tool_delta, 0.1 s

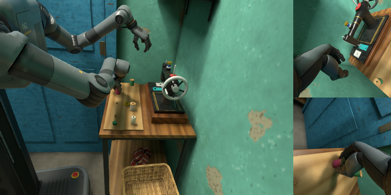R -134 503 943, 24 94 25, -71 0 71, 25, tips 17 25 123, 25 67 124, 6 66 124, -13 40 60. L -4 265 1045, 9 94 33, -97 0 25, 31, tips 17 -22 123, 26 -70 124, 6 -71 124, -13 -40 67. Base. Camera 548, 5 50 86, 100 -10 0

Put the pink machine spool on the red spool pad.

R496500490500500500485t501508498i500497499m500497499r500501498 L500500500500500500499t500500500i500500500m500500500r500500499 B500500500
